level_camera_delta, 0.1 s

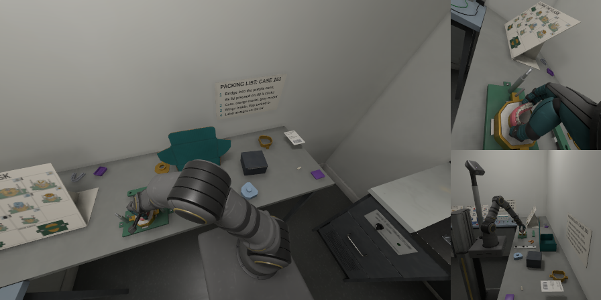R -353 647 216, -3 99 -10, -89 1 45, 44, tips 12 11 105, 18 66 105, 3 68 105. Base. Camera 705, 0 74 67, 100 0 0

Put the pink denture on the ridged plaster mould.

R499507500498500500485t502511499i499495499m501495499
